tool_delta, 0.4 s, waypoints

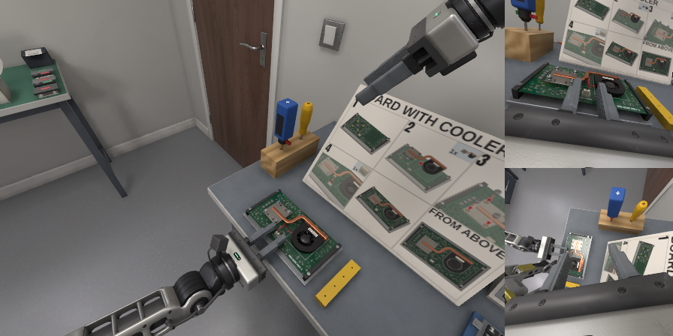R 191 159 345, -50 82 28, 50 0 87, 62. L 54 468 251, 80 3 60, 60 0 -80, 26. Base. Head -10 45. Camera 506, 0 71 71, 100 0 0

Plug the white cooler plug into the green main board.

R500500500500500500500 L501499496500500500500 B500500500 E499500
